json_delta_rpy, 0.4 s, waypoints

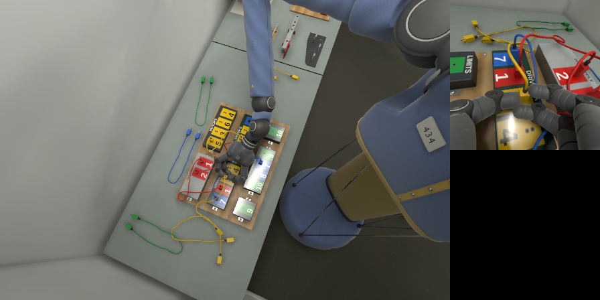R 563 -271 907, 68 31 -66, 49 -87 10, 0, tips 0 -18 159, 15 14 162, -15 -7 155. Base. Camera 607 -16 2005, -8 -31 -95, -92 38 -5

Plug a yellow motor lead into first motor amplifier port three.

{"arm": {"position": {"x": 1.4, "y": -0.2, "z": -1.8}, "rotation": {"roll": -0.1, "pitch": -0.2, "yaw": -0.4}, "thumb": {"thumb_x": 0.0, "thumb_y": 19.8, "thumb_z": -12.9}, "index": {"index_x": 0.0, "index_y": -19.2, "index_z": -10.9}, "middle": {"middle_x": 0.0, "middle_y": -4.4, "middle_z": -4.3}}, "base": {"forward": 0.1, "left": 0.0, "turn_left": 0.0}}
